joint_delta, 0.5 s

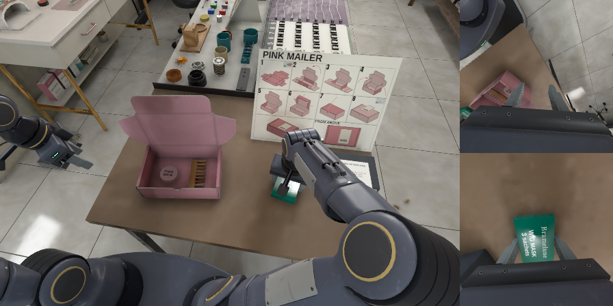R joints 40 15 38 111 -37 56 30, 414 -303 17, 10 -3 -99, 23 97 0, 70. L joints -5 -15 0 113 -13 70 -31, 332 247 162, 23 -14 -96, 60 80 2, 50. Torso joints 411. Base. Camera 49 -205 677, 56 12 -82, 16 -99 -3

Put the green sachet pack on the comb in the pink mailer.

R506468511484540530466497 B500500500
